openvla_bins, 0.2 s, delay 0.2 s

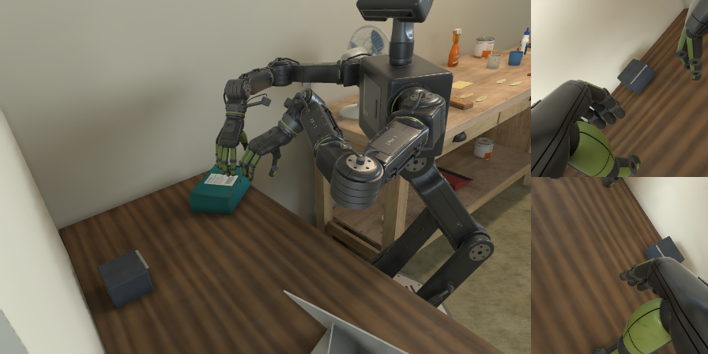R -80 -47 1188, 17 81 56, -41 57 -71, 96, tips 15 -12 123, 21 106 124, 4 106 125, -12 106 122, -27 103 103. L -14 -12 1021, -9 89 45, 97 -2 25, 49, tips 15 -15 125, 21 -79 125, 4 -79 125, -12 -79 122, -28 -81 109. Base. Camera 778, -10 -87 -49

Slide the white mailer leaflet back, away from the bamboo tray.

128 128 128 128 128 128 255 128 128 128 128 128 128 128 128 128 128 128 128 128 128 128 137 143 94 131 121 115 130 128 128 128 128 128 128 128 128 128 128 128 128 128 128 128 128 128 128
